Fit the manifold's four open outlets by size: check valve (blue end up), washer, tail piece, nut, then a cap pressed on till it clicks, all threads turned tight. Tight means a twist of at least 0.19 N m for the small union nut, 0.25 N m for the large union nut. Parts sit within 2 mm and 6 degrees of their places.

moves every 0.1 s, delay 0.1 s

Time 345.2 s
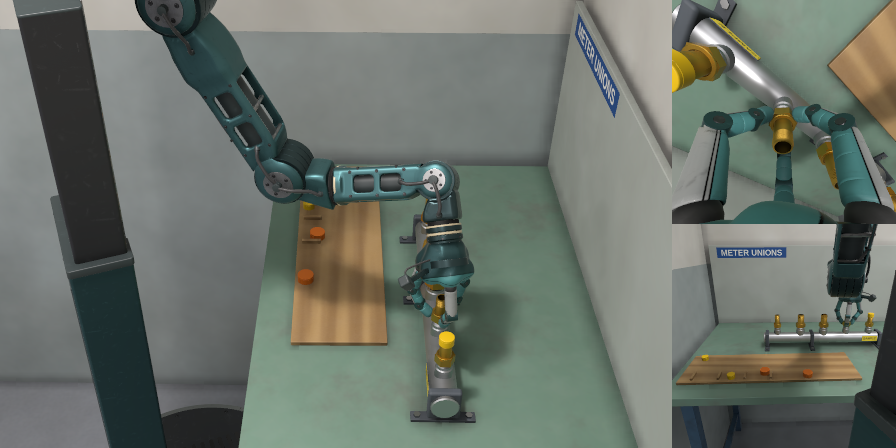C537 R549762530501600501492499600025t500477650i517510652m482510651e483708561

R500499499500480501500t500499500i501500500m499500500
R499499500500455500500m499501500
R499500500500445500500t500498500i501500499m498501500
R499500499500442500500t500498500i501501499m498501500
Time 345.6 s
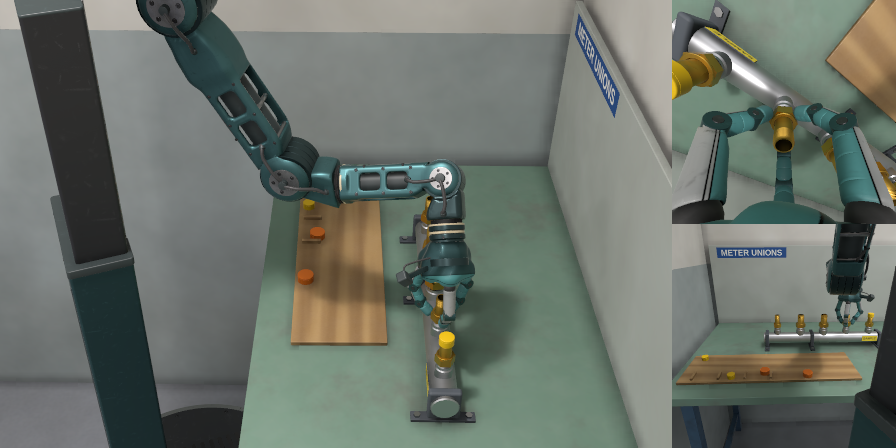C537 R549762530500600500482500598029t500476651i519511652m481511651e482708561

R500500499500444500500t500498502i499499500m499500501
R500500499500459499500t500503500i493496498m505497499
R500500499500480499500t500507498i488493495m510494496
R500501500500513500500t500508497i487493494m511494495
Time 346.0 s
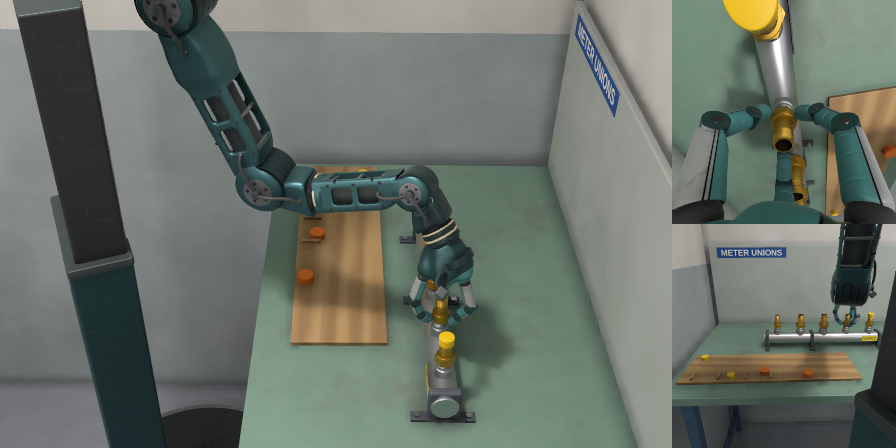C537 R549762530500600500423500564033t500473652i521512652m479512652e473712560

R500501500500541500500
R501500500500556500500t500503499i491495496m507496497
R501500500500559501500t500504498i490494495m508495496
R501500500500559501500t500505498i489494495m509495496
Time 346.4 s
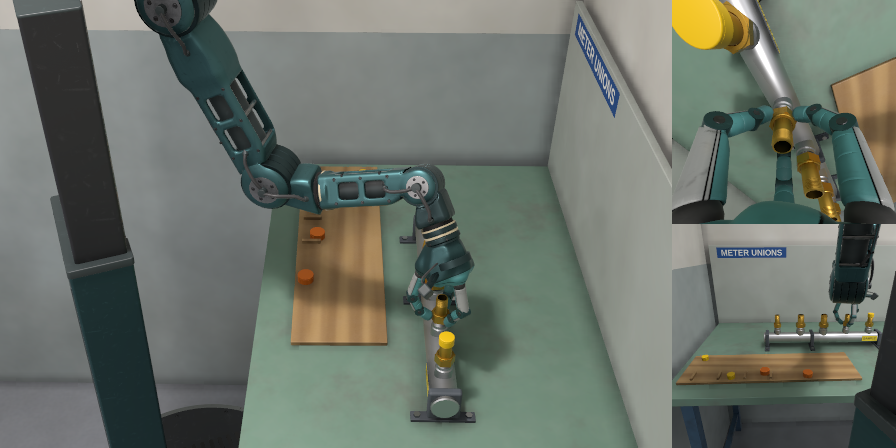C537 R549762530500600501453499588027t500477651i518510651m482511651e477711561

R500500500499552501500t500504498i492495496m507496497
R500499499499518500500t500501500i497498499m502499499
R500499499500480500500t500499500i501500500m499500500
R499500500500455500500t500498500i501500500m499501500
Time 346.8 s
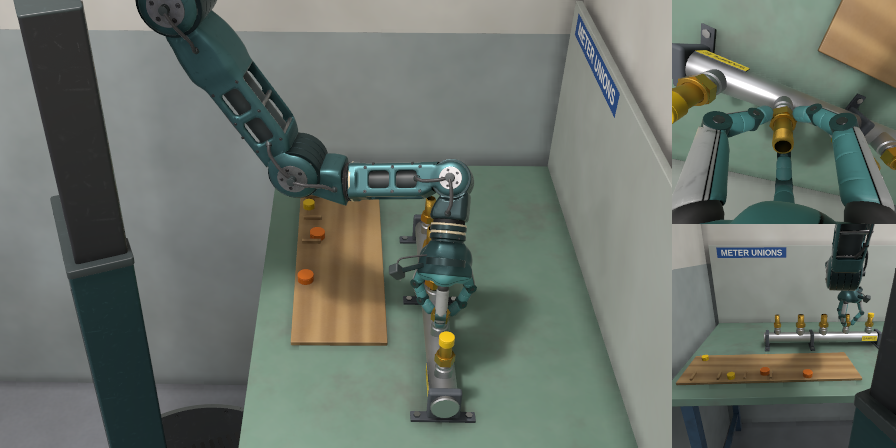C537 R549762530500600500512500599027t500477651i519511652m482511651e487705560

R499500500500445500500t500498500i501501499m498501500
R499500499500442500500t500497500m497501500
R500500499500444500500t500499502i501501501m497501502
R500500499499459499500t500500501i498499500m501499500
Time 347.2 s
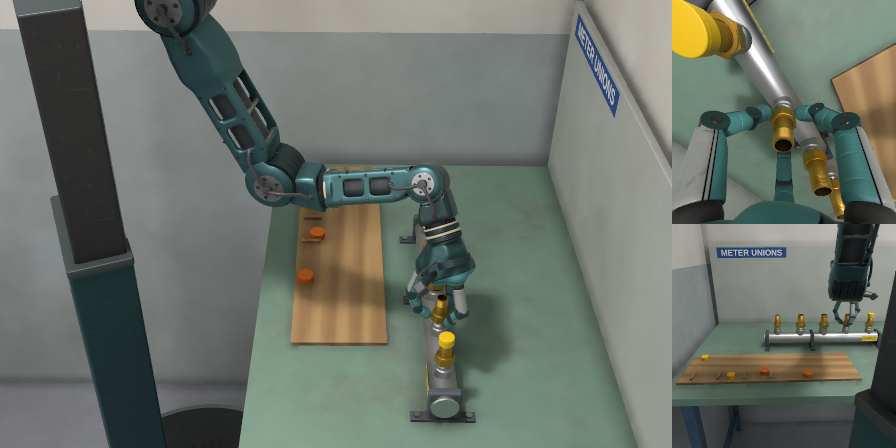C537 R549762530500600501444499583033t500474651i521512651m479512651e476711560

R500500499499480499500t500504499i493496498m507496498
R499501500500512500500t500509497i488493495m512493495
R499501501501541500500t500508497i488493495m511494495
R500500501500556500500t500506498m511494495
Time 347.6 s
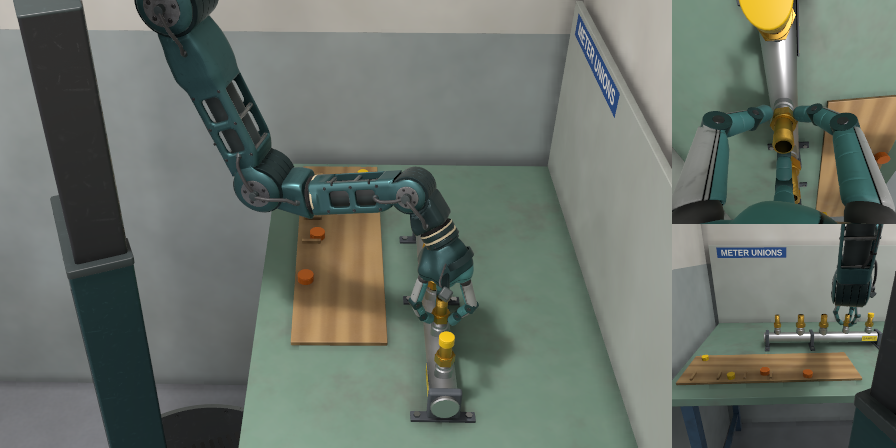C537 R549762529500600500422500563027t500477651i518510651m481511651e473712560

R501500501500559501500
R501500500500559501500m510494496
R501499500499552500500t500504499i492496497m508496497
R500499500499518500500t500501500i497498499m503499499
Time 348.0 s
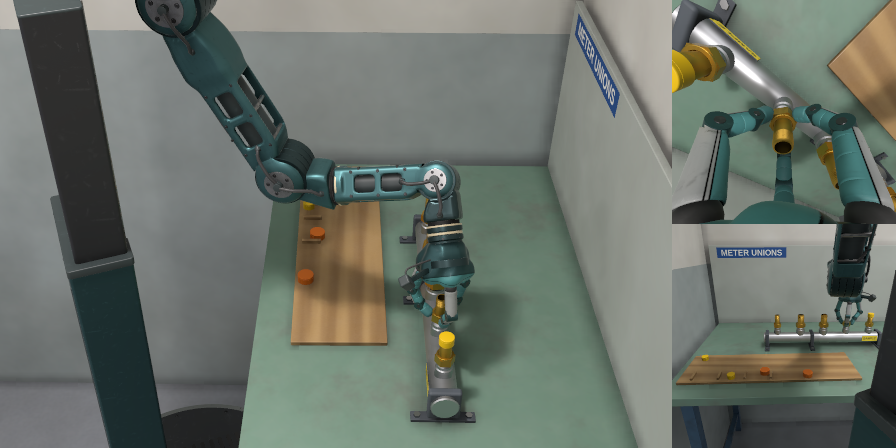C537 R549762530500600501492499600026t500477651i517510651m482511651e483707560

R500500500500480501500t500499500i500500499m499500500
R500500500500455501500t500499500i501500500m499501500
R499500499500446500500t500498500i501501500m498501500
R499500499500442500500t500498500i502501500m498501500
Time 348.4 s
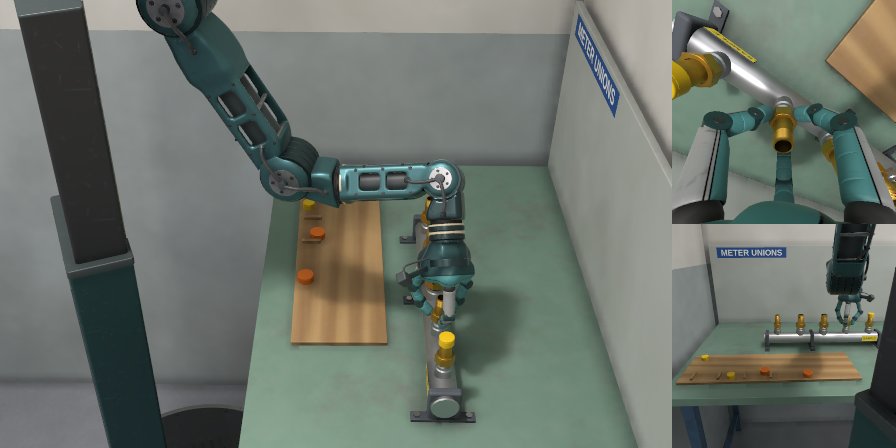C537 R549762530500600500491499600028t500476651i519511652m481511651e482708561

R500500499500444499500t500499501i499500500m501500500
R500500499500459499500t500504499i494496498m506497498
R500500499500480499500t500508497i489493495m510494496
R500500500500513500500t500509497i488493495m511494496
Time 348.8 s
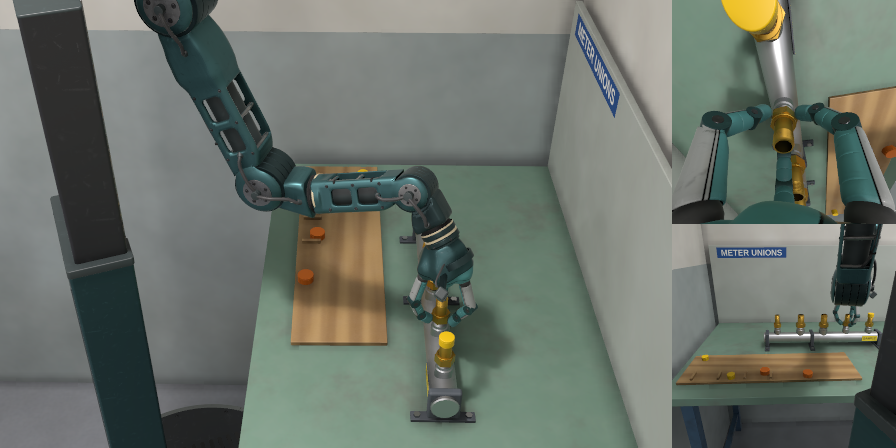C537 R549762530500600500420500561030t500475652i520511652m480511651e473712560

R500500500500541501500t500505499i491495496m508495497
R500500500500555501500
R500500500499558500500t500505498i490495496m509495496
R500500500499559500500t500506497i490494495
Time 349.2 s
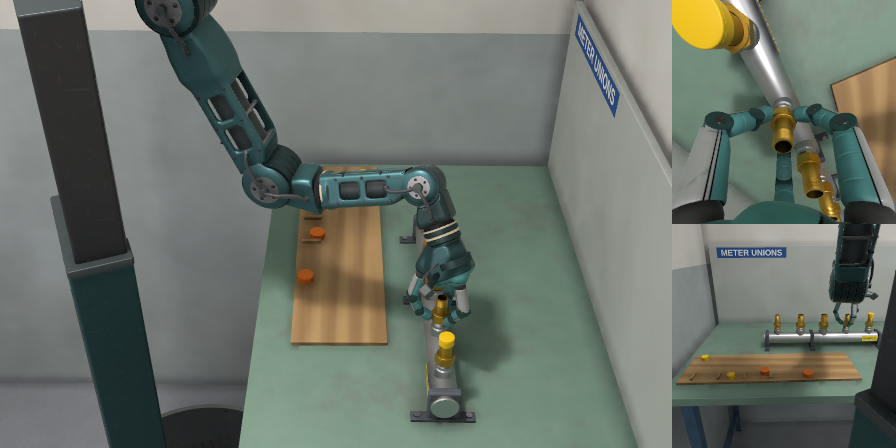C537 R549762530500600501452499588026t500477651i518510651m482511651e477710560

R500500500499553500500t500504498i492496497m507496497
R500500500500518501500t500501500i497499499m503499499
R500500500500480501500t500499500i501500500m499500500
R500500500500455500500t500499500i501501500m499501500
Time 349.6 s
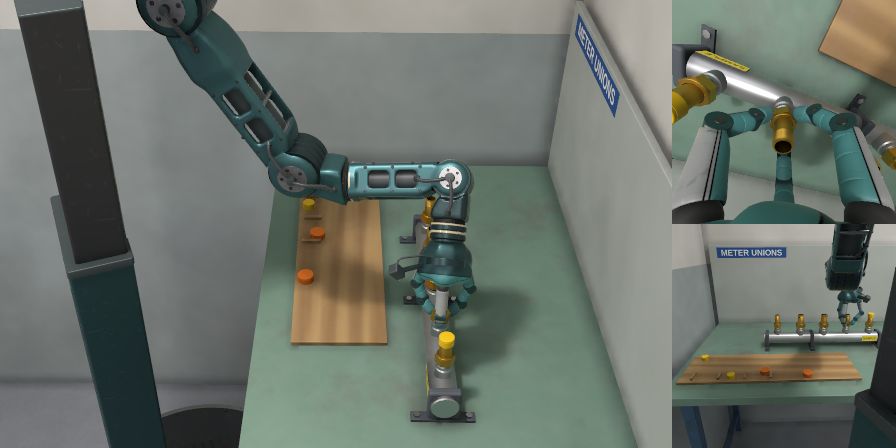C537 R549762530500600500513500599027t500477651i518511652m482511651e487705560

R499500500500445499500t500498500i502501500m498501500
R499500499501442499500t500497500i502501500m498501500
R500500499500444500500t500498501i498499501m498501501
R501499499500459499500t500498501
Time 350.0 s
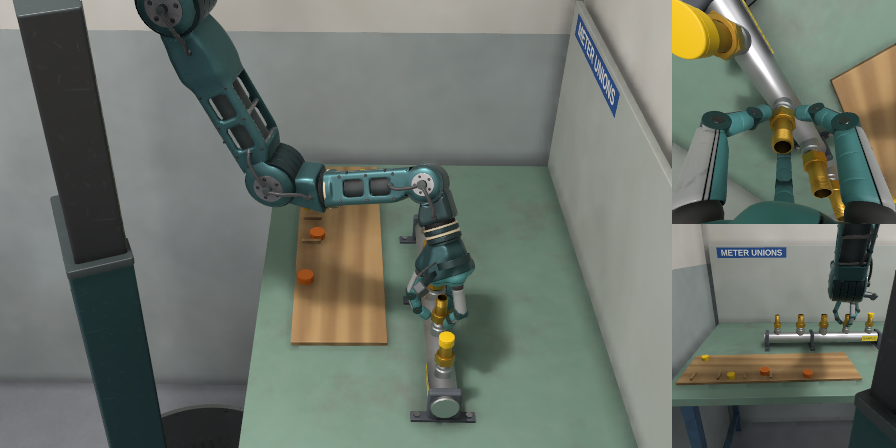C537 R549762530499600501444499583033t500474652i521512652m479512652e476711560

R501500500500476499500i496498500
R500500500500489499500t500501500i498499499m501500500
Rt500504499i494497497m506497498
Rt500508497i489494495m510494496
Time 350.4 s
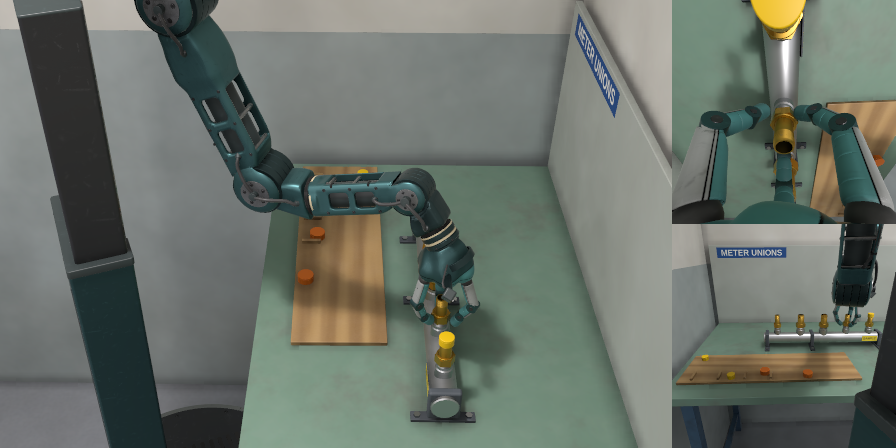C537 R549762529500600500415500553033t500472652i519511653m478513652e472712559

Rt500509497i487493494m511493495
hold
R501500501500513501500t500503498i490494495m507496496
R500500501500535501500t500504498m508495496
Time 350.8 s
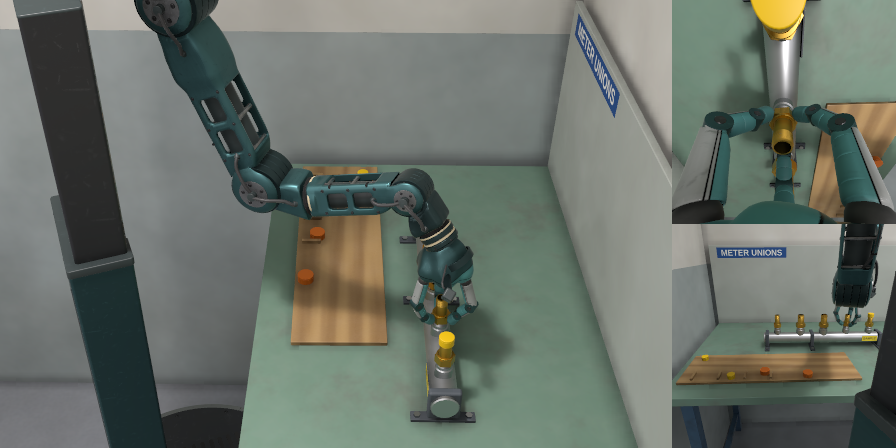C537 R549762529500600500415500553026t500478651i517510652m482511651e472713559

R501500501500551500500t500505498i488493494m509495496
R501500500500558500500i489494494
R501499500499559500500
R501499500499559501500
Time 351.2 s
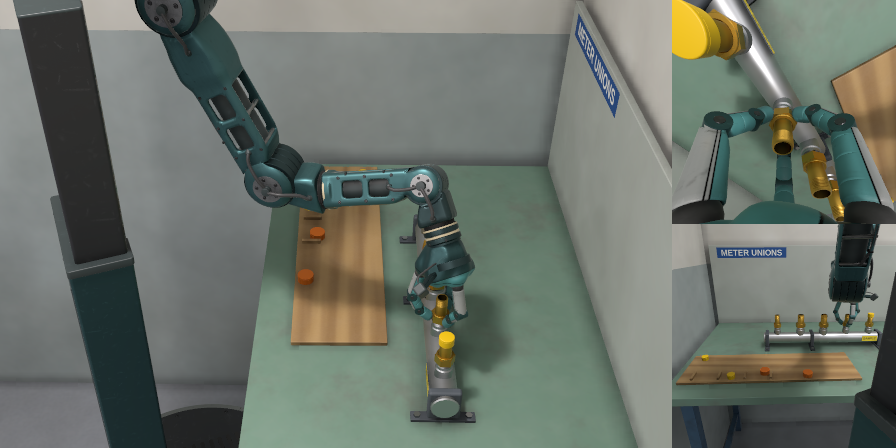C537 R549762530500600501461499592025t500477651i517510652m482511651e478710561

R501499500499538501500t500502499i494497497m505497498
R500499499500499500500t500500499i500500501m501500500
R500499500500465500500t500499500i501500500m499500500
R499499500500449500500t500498500i500500499m498501500
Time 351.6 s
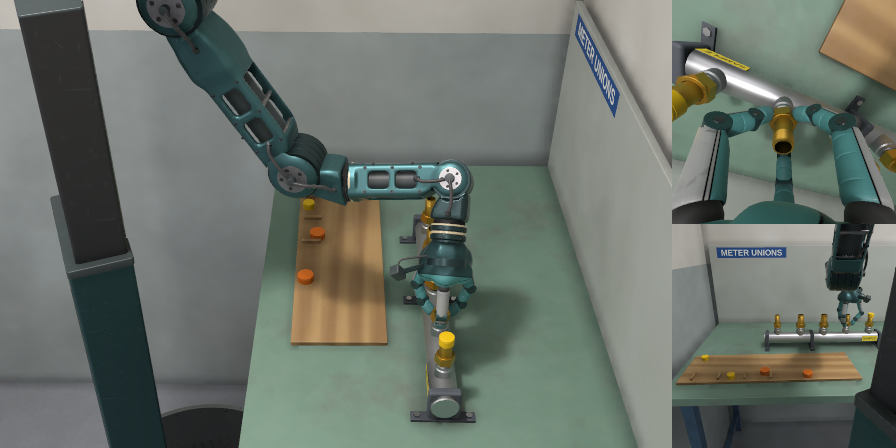C537 R549762530500600500507500600027t500477650i519511652m482511651e486706560

R499500500500443500500t500498500i501500499m498501500
R499500499500442500500t500498500i502501500m498501500
R500500499500451499500t500500501i496498499m503498500
R501500499500468499500t500505499i490494496m508495497
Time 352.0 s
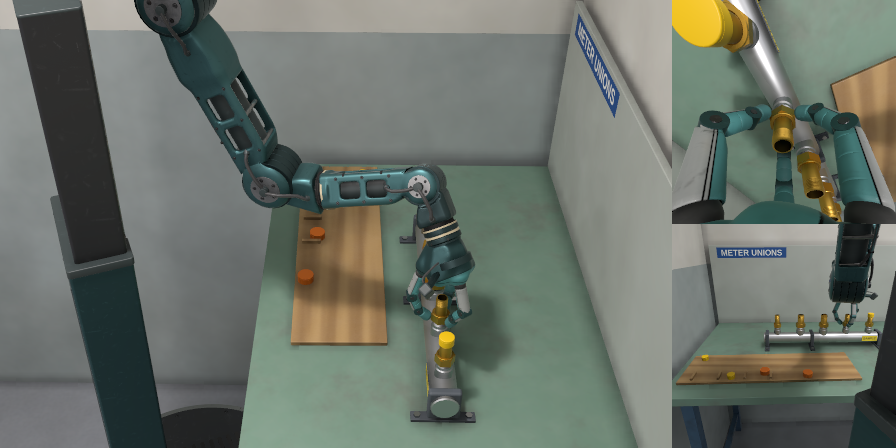C537 R549762530499600501436499576033t500473651i521512652m479512651e475711560

R500501500500496500500t500508498i486492494m512493495
R500501500500528500500
R500500500500550500500
R501500500499558500500m509495496
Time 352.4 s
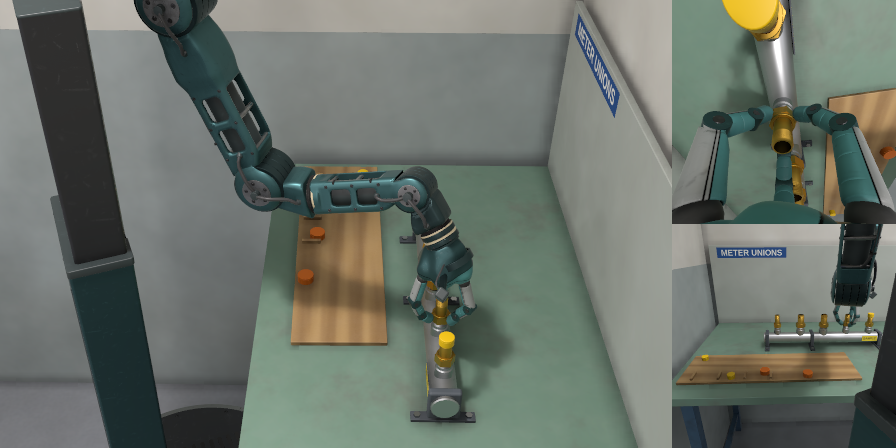C537 R549762530500600501428499570026t500477651i518510652m482510651e474712560

R501500500499559501500i489494495
R501500499500559500500
R500500499500537500500t500503499i495497498m505497498
R500500499500498501500t500499500i499500500m501500500
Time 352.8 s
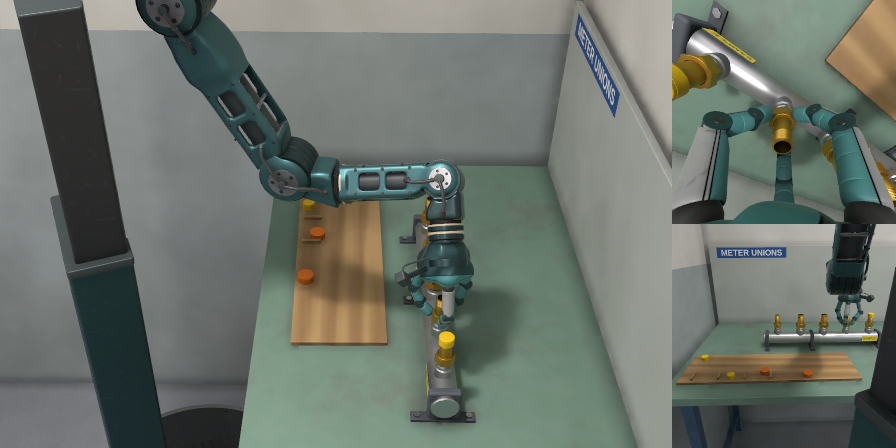C537 R549762530500600501503499600026t500477651i518510652m482510651e485706560

R500500499500465501500i501500500m499500500
R499500499500448500500t500498500i501501500m498501500
R499500500500443499500t500497500i501501499m498501500
R499500500500441499500t500498500m498501500
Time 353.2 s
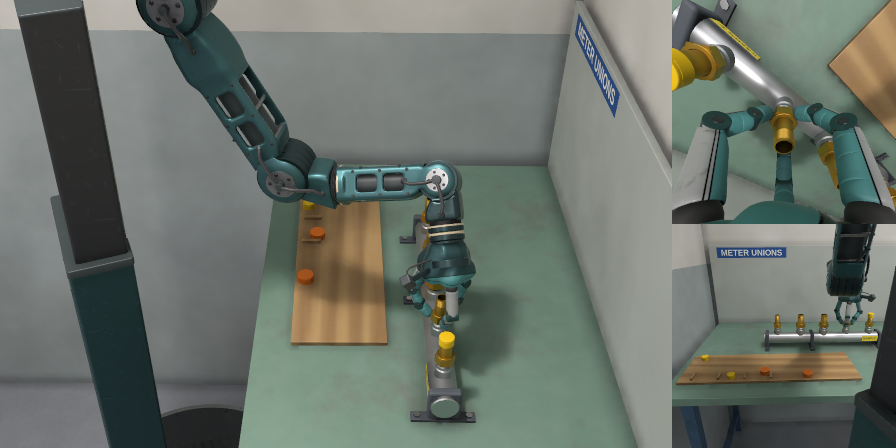C537 R549762530499600500472499596030t500475651i520511652m481511651e480709561

R500500499500451499500t500502502i500500501m499501501
R501500499500468499500t500502502i501501501m498501501
R501500500500496500500t500503501
R499501501500528500500t500505500
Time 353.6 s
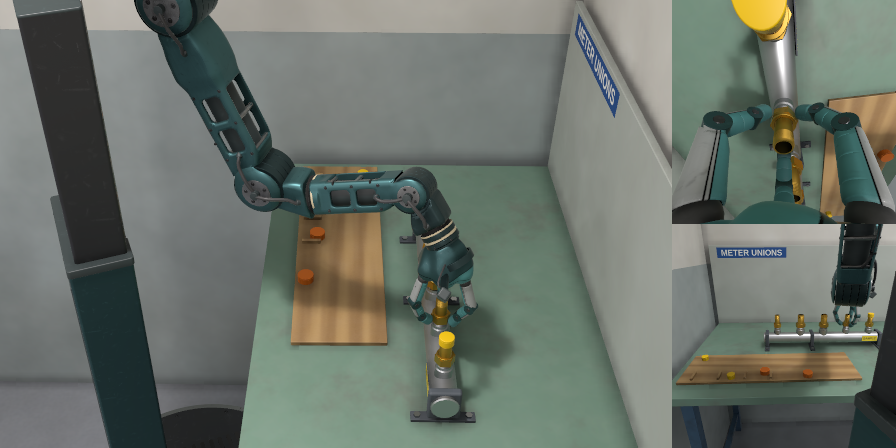C537 R549762529500600500421500561033t500475652i521512652m478512652e473712559

R500500501500550500500t500506500
R500500501500558500500t500502499i497498499m502499499
R500500501500559500500t500505497i492496497m507496497
R499500500500559501500t500509495i488493494m511494495
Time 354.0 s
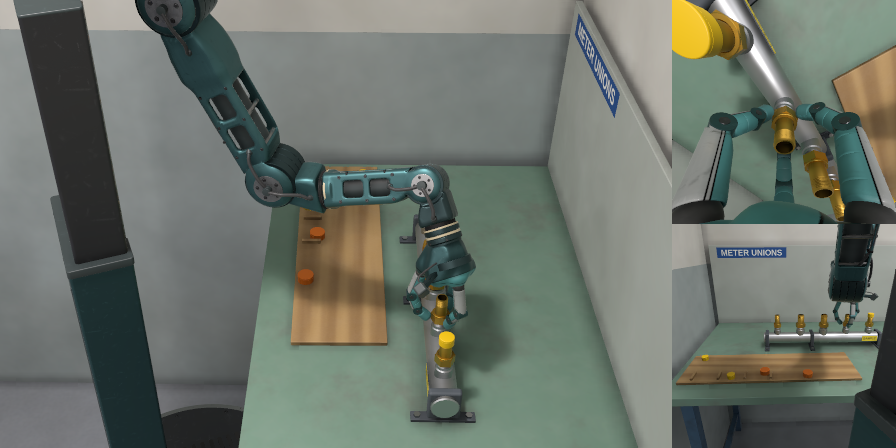C537 R549762530500600501462500592032t500477654i522512653m478513652e478710561

R500499500499537501500t500505499i495497498m504498499
R500499500499498501500t500500501i502501501m497501501
R500499501500465500500t500498501i503502501m497502501
R499500501501448500500t500497501i503502501m496502501
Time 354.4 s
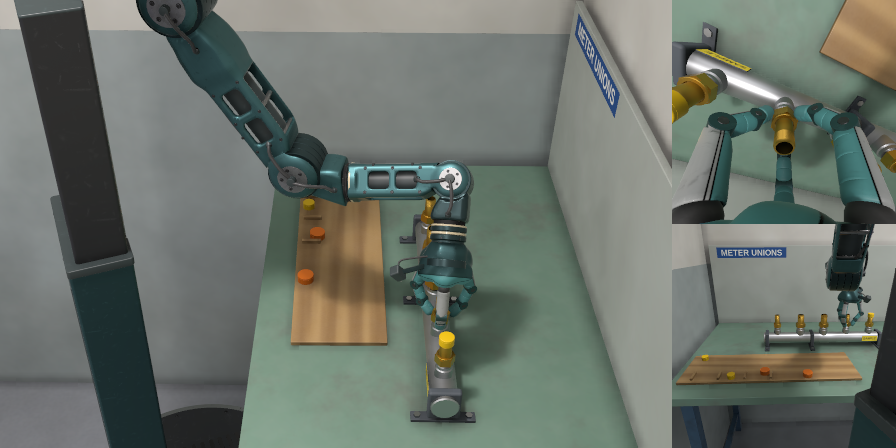C537 R549762529500600500513500599029t500478653i520511652m480511651e486706560

R499500500500443500500t500497500i504502500m496502500
R500500499500442499500t500497500i504502500m496502500
R500500499500451499500t500508499i495497500m504498501
R500500499500467499500t500503499i495497500m503498501
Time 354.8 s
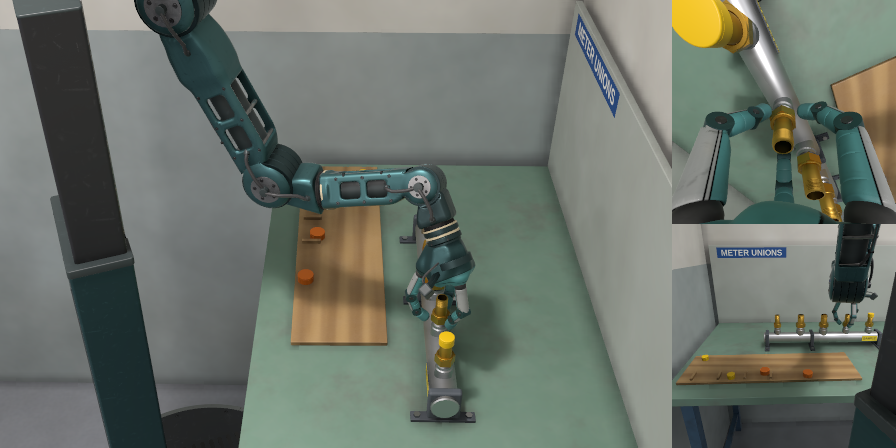C537 R549762530499600500436499577038t500473654i524514653m475514652e475711560

R500500500500496500500m504498500
R499501501500528500500i495497499m505497499
R500500501500550500500i499500500m505497500
R500500501500558500500m502499500
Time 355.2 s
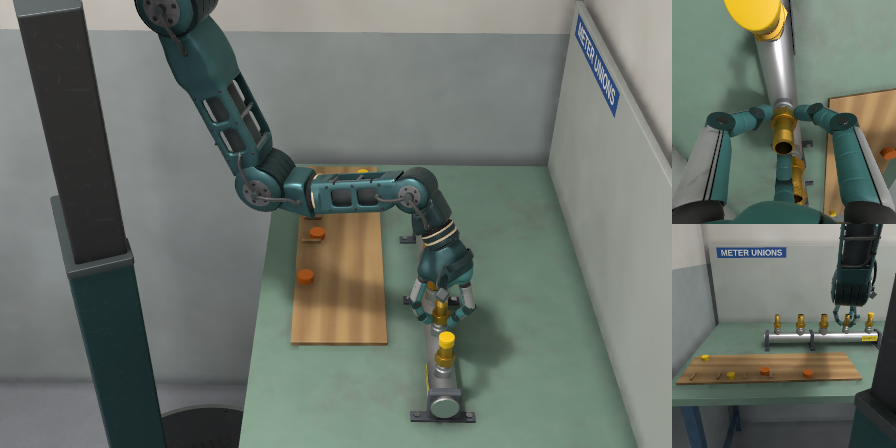C537 R549762530500600500428500569030t500476653i520511653m479512653e474712560

R501500500500560501500t500506498i495497498m504498498
R501500499499559501500t500510496i489494495m508495495
R500499499499537501500t500504498i495497498m504498498
R500499500499498500500t500498501i501501501m500500501
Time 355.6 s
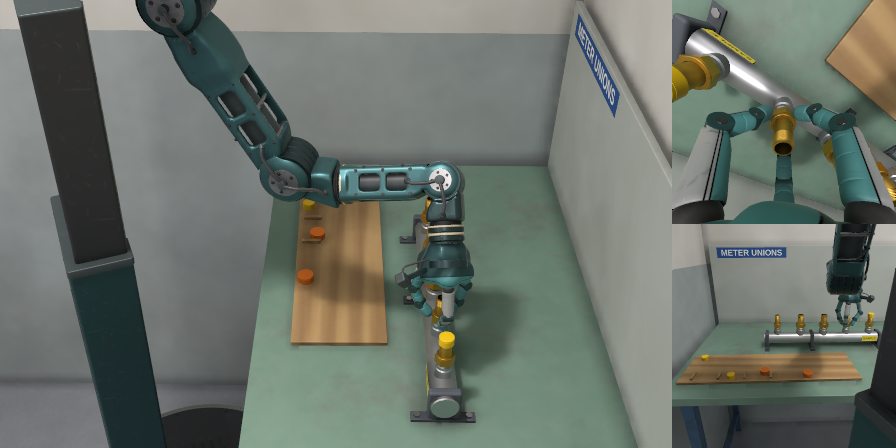C537 R549763530500600501503499600028t500477653i519511653m481511652e485706560

R500499500500465500500t500497501i502501501m499501501
R499499500500448500500t500496501i502501500m498501501
R499499499500443500500t500497500i503502500m497502500
R500500499500442499500t500495500i506503500m494504500
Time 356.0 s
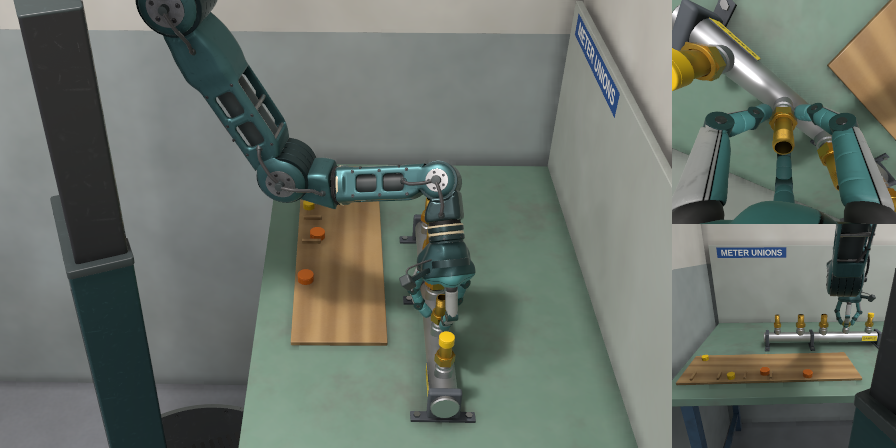C537 R549762530499600500472500596032t500474653i520512653m480512653e480709561

R501500499500451499500t500507499i494497499m506496499
R500500499500467499500t500507499i494496499m506497499
R500500500500483500500t500507499
R500500500500494500500t500501500i498499499m502499499
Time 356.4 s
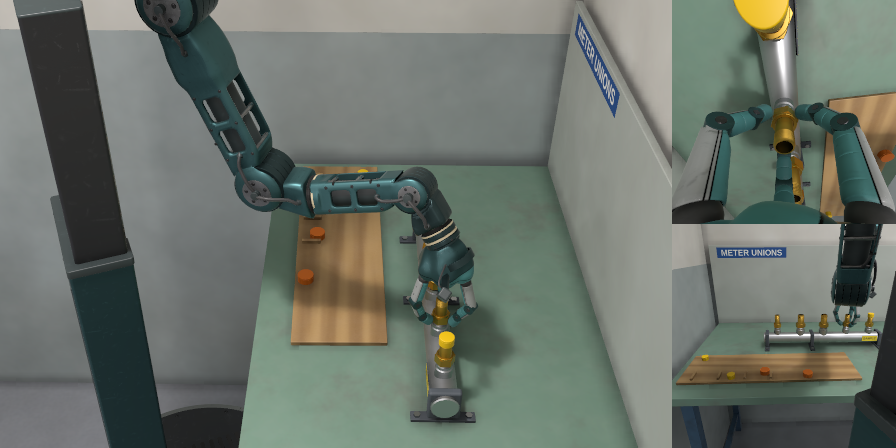C537 R549762530500600500420500561031t500475653i521512653m480512653e473712560

Rt500504498i494496497m507496497
Rt500508497i489494495m511494495
Rt500509496i488493494m512493494
R499500500500512500500i488493494
R499500500500535500500m512493494
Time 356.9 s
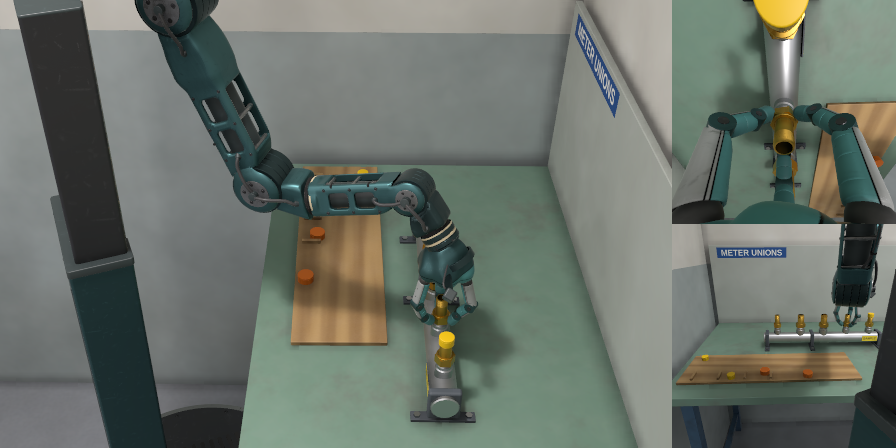C537 R549762530500600500415500553026t500479652i519511653m482511653e472712559

R500500500500552500500
R500500500500558500500t500509496i487493494m513493494
R500500501500559500500
R500500500500559501500
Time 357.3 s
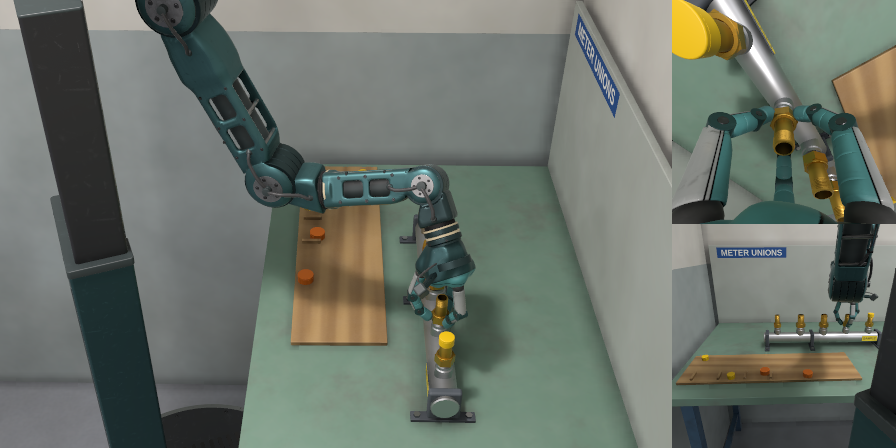C537 R549762530500600501462500592026t500479652i518511652m482510652e478710561

R500499500499537501500t500505498i494496497m507496497
R500499500499498500500t500500501i500500501m500500501
R499500500500465500500t500499500i501500500m499500500
R499500500501448500500t500498500i501500500m498501500
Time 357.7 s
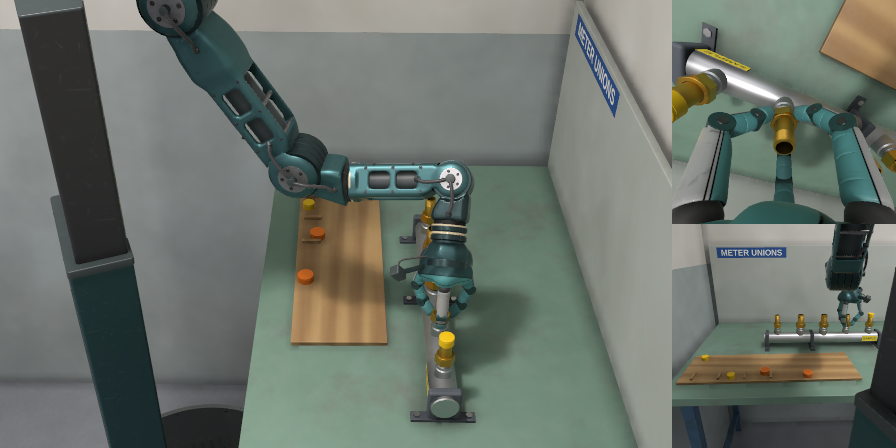C537 R550762530500600500508500600027t500478652i519511653m482511653e486706560

R499500500501443500500t500498499i502501499m498501499
R500500500500441499500t500498499m498501499
R501500500500450499500t500503499i496497498m505497498
R501499500500467499500t500508498i490494497m510494497
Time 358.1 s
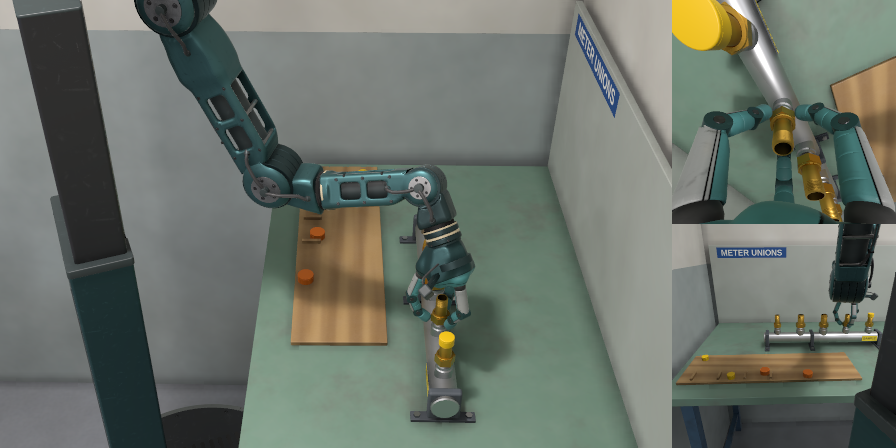C537 R549762530499600500436499577033t500474652i521512652m478512653e475711560

R500499500500496499500t500511497i486492495m514492495
R500500500500529499500t500508497i489493495m511494495
R500500500500550500500t500506498i491495496m508495496
R500500500500558500500
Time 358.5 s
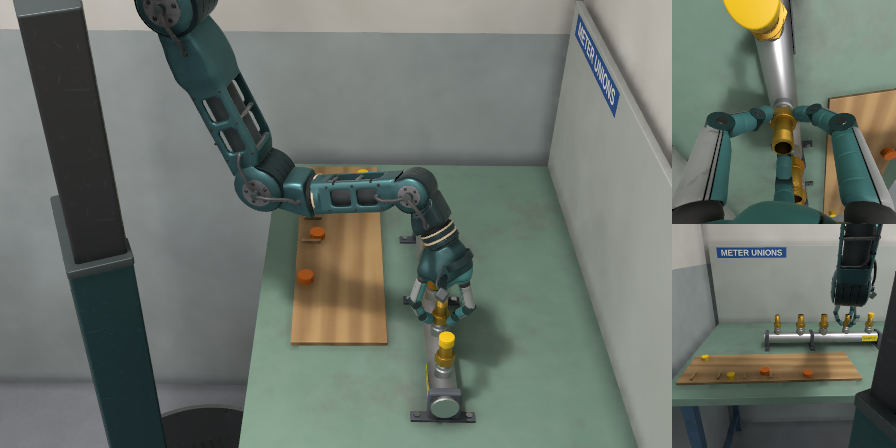C537 R549762530500600500428500570026t500478652i518511652m482510652e474712560

R500500500500559501500t500507497i490494495m510494495
R500500500500559501500t500508497i488493495m511493495
R500500500499537500500t500504499i494497498m506497498
R500500500499498500500t500499500i500500501m500500501
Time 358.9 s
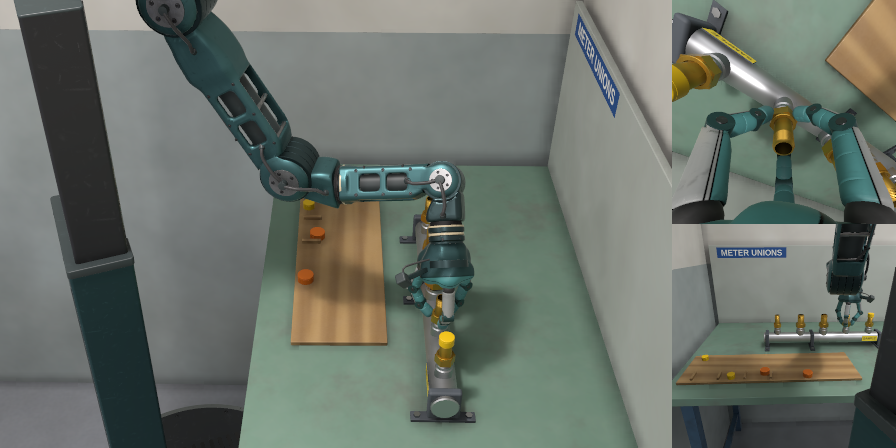C537 R549762530500600501492499600026t500478652i518511652m482510652e485706560

R499500500500465500500i501500500m499500500
R499500500501448500500t500498500i501501500m498501500
R500500500500443500500t500498500i502501499m498501499
R500500500500442499500t500497500i503502500m498501500
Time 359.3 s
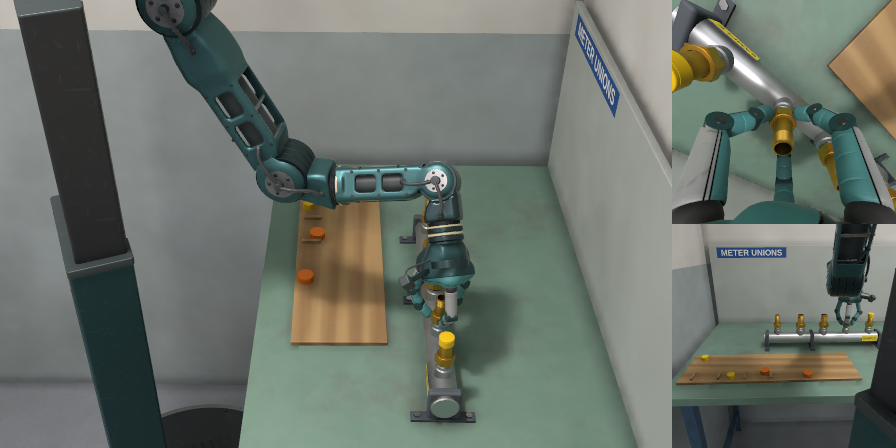C537 R549762530500600500482500598029t500476652i519511653m480511653e480709561

R500500500500451499500t500500501i498499500m501500500
R501499499500467499500t500504499i494496498m505497498
R501499499500495499500t500508498i489494496m510494496
R500500500500528500500t500510496i487493494m513493494
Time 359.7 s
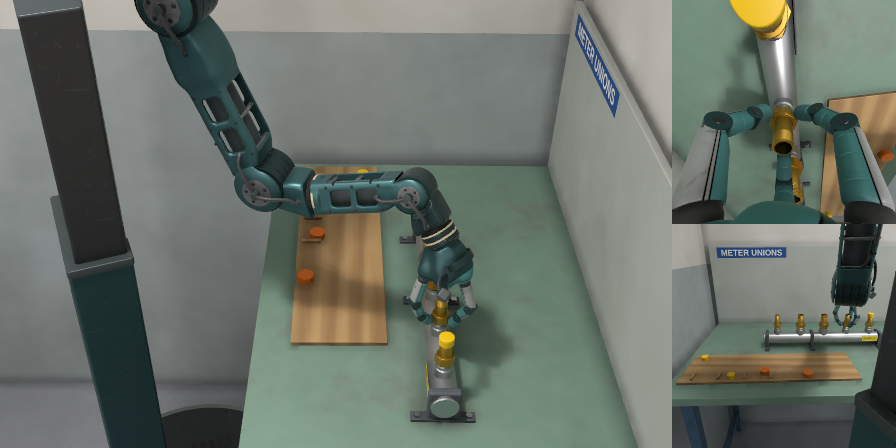C537 R549762530499600500421499561032t500474653i520512653m479512653e473712560

R500500501500550500500t500506497i490494495m509495496
R501500500500558500500t500506497m509495496
R501500500499559500500t500507497i489494494m510494495
R500500500499559501500
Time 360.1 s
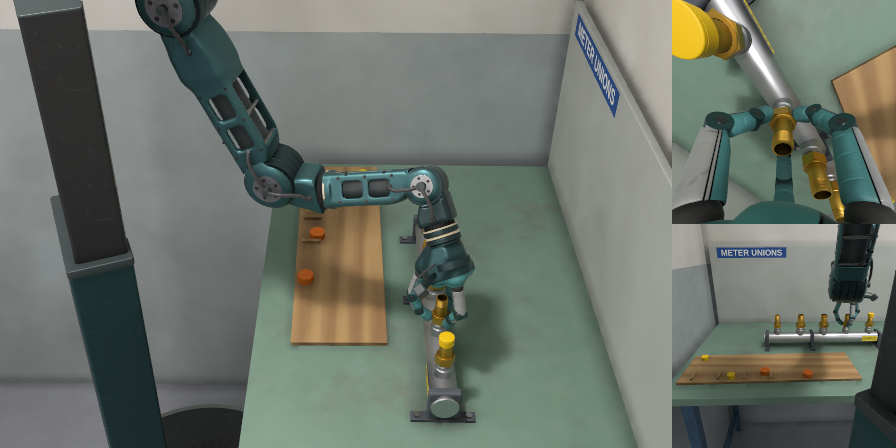C537 R549763530500600501462499592026t500477651i518510652m482510651e478710561

R500499500499537501500t500504499i494497498m505497498
R500499499500498501500t500499500i500500501m500500501
R500499500500465500500i501500500m499500500
R499500500500449500500t500498500i501500500m498501500
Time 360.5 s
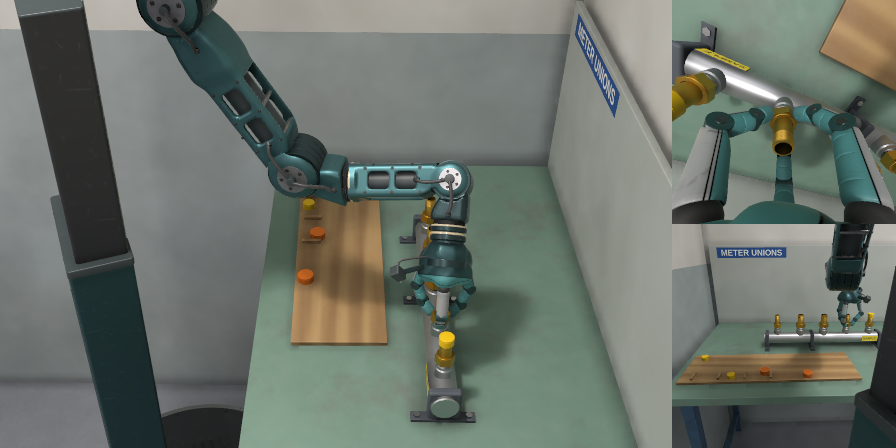C537 R549763530500600500507500600027t500477651i519511652m482511652e486706560

R499500500500443500500t500498500i501501499m498501500
R500500499500442500500t500497500i502501500m498501500
R500500499500451499500t500502500i495497499m505497499
R500500499500467499500t500507498i490494496m509495496
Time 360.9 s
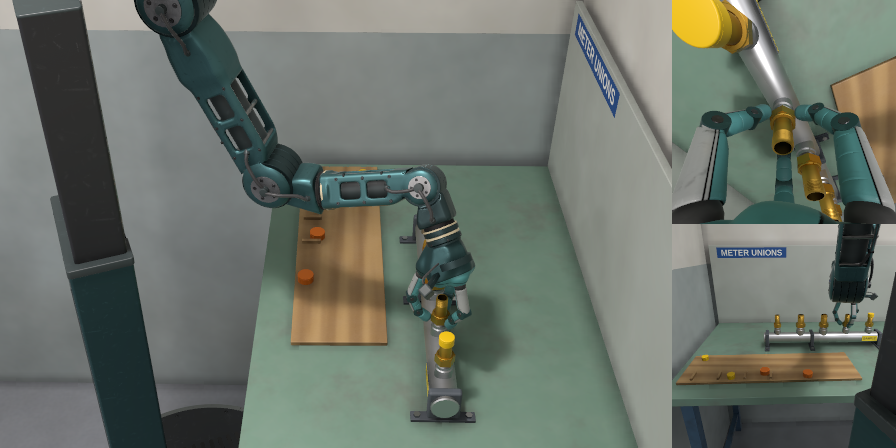C537 R549762530499600500436499577033t500473652i521512652m479512652e475711560

R500500500500496499500t500510497i486492494m513493495
R500500500500528500500
R500500500500550500500
R501500500500558500500m510494495
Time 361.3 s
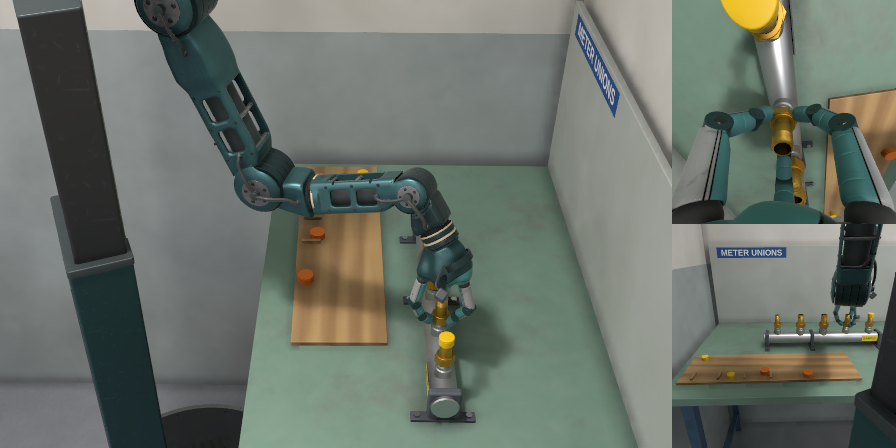C537 R549763530500600500428500570026t500477651i518510652m482510651e474712560

R501500500500559500500
R500500500500559500500
R500499499499537501500t500503499i494497498m505497498
R500499499499498501500t500501500i500500501m500500501
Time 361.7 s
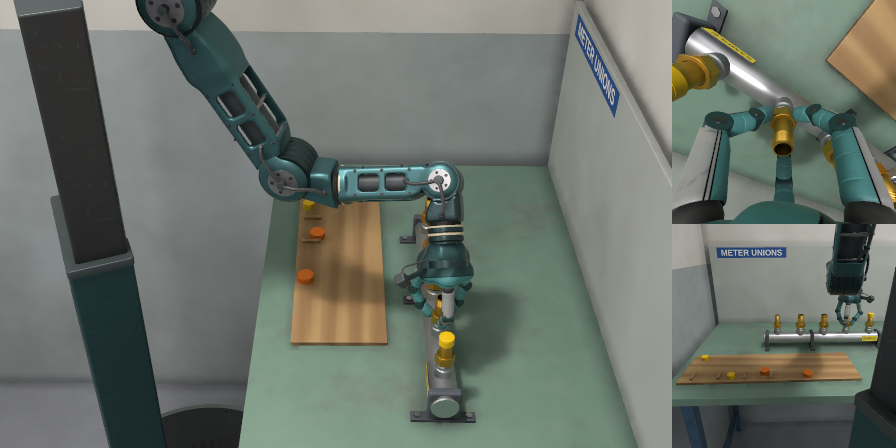C537 R549763530501600501503499600026t500477651i518510652m482510651e485707560

R500500500500465500500t500499500i501500500m499500500
R499500500501448500500t500498500i501500499m499501500
R499500500500443500500t500497500i501501499m498501499
R500500500500441499500t500497500i502501500m498501500
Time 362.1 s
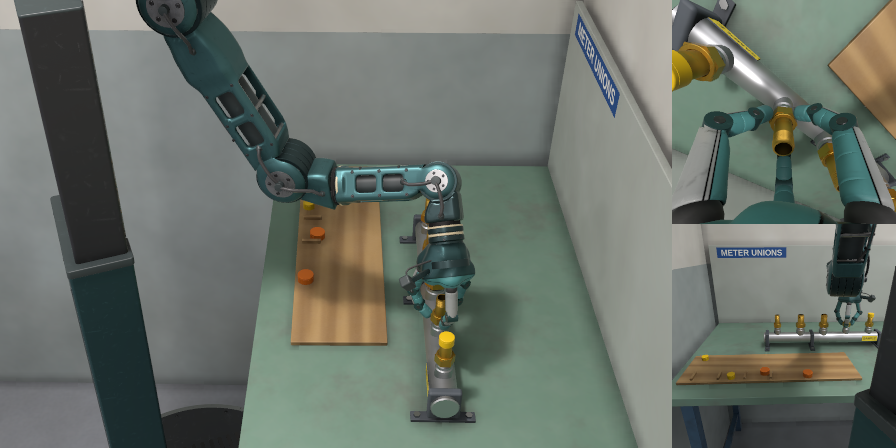C537 R549763530499600501472499596029t500476651i519511652m480511652e480709561

R501500500500451499500t500502500i496497499m505497499
R501500499500468499500t500507498i490494496m510494496
R500500499500483499500t500510497i486492494m513493494
Rm511494495
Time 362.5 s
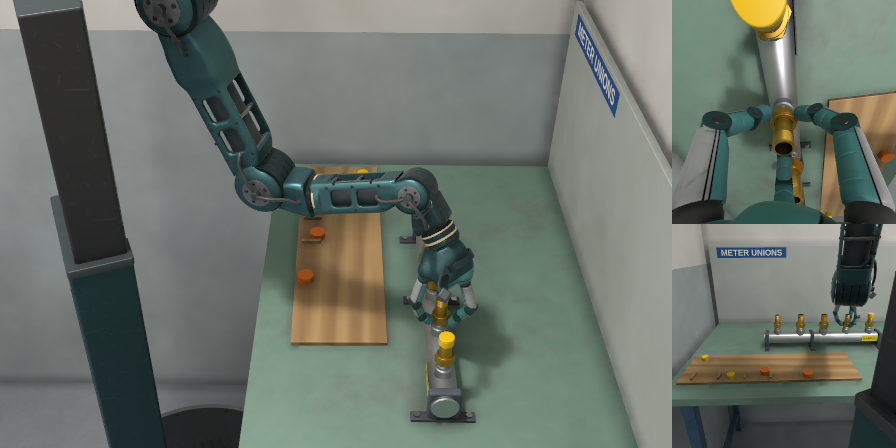C537 R549763530499600500421500561030t500475651i520511652m481511652e473712560

Rt500506498
Ri489494495
hold
R501500500500512500500
R500500500500534500500
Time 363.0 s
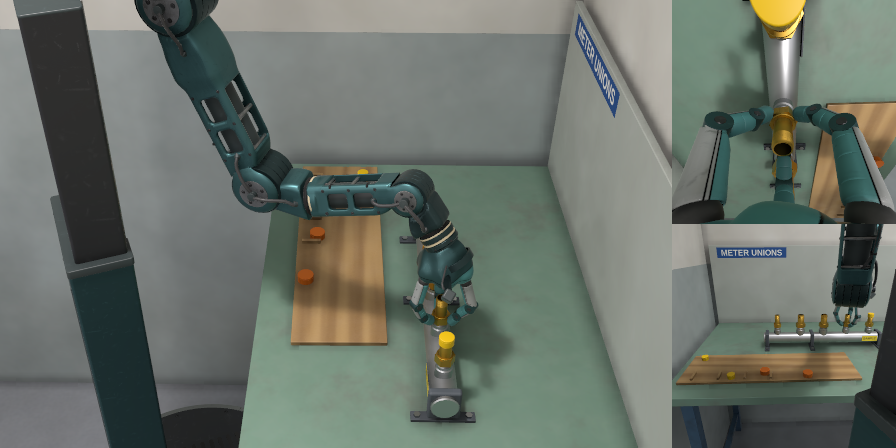C537 R549763530500600500415500553026t500477651i518510652m482510651e472713559

R500500500500552500500
R501500500500558501500
R501500500500559501500
R500500500500559500500
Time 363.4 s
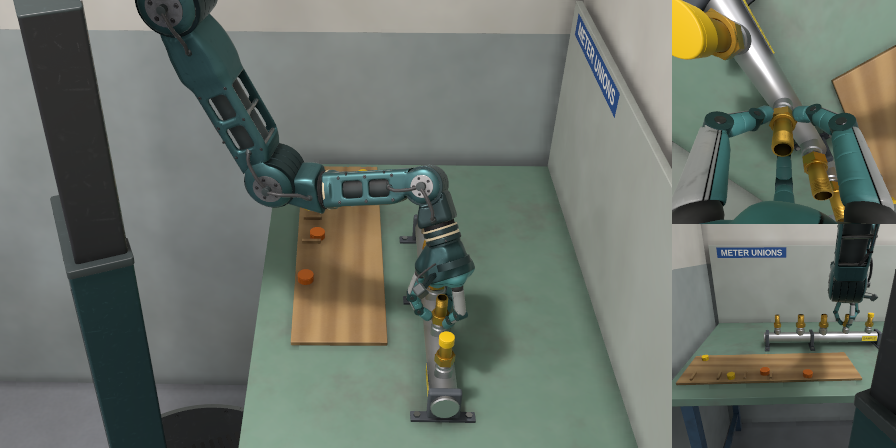C537 R549763530500600501462499592026t500477651i518510652m482510651e478710561

R500499499499537500500t500503499i494497498m505497498
R500499499499498500500t500501500i500500501m501500500
R500500500500465500500t500499500i501500500m499500500
R499500500501448500500t500498500i501500499m499501500
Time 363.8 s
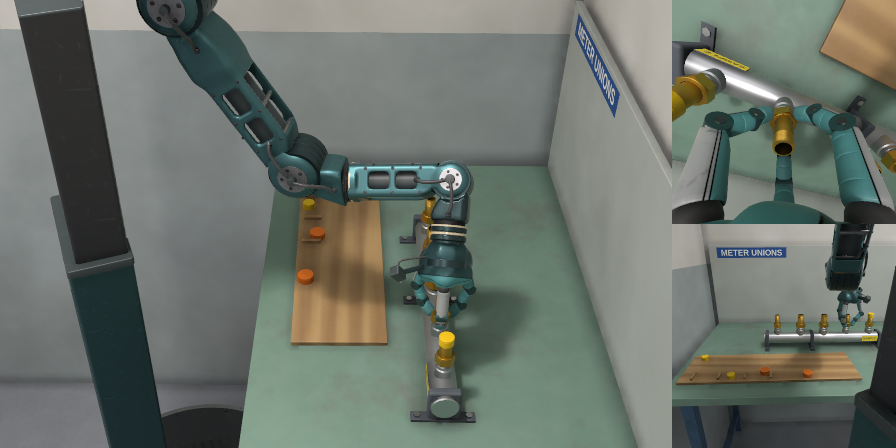C537 R549763530500600500513500599027t500477651i519511652m482510652e486706560

R499500500500442500500t500497500i501501499m498501500
R500500499500441499500t500497500i502501500m498501500
R500500499500451499500t500502500i496498499m504498499
R501499499500468499500t500507498i490494496m509495496
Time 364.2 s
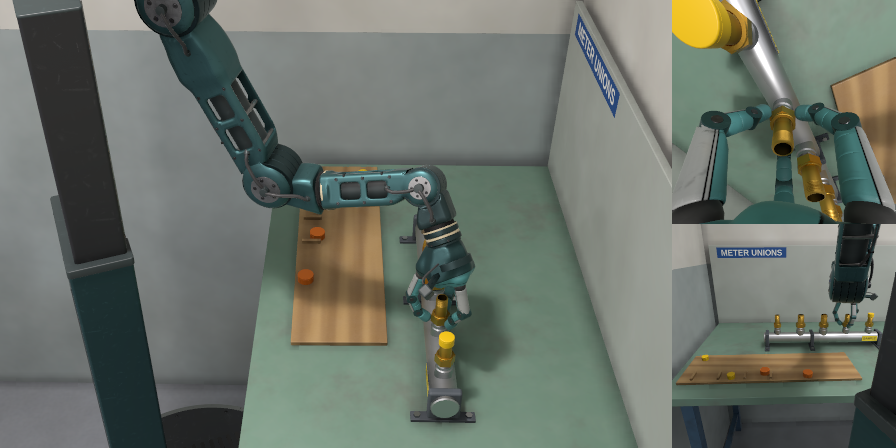C537 R549763530499600500436499576033t500473652i521512652m479512652e475711560

R500500500500496499500t500510497i487492494m513493494
R500500500500528499500t500506498i490494496m509495496
R500500501500550500500i490494496m510494496
R501500501500558500500t500506498
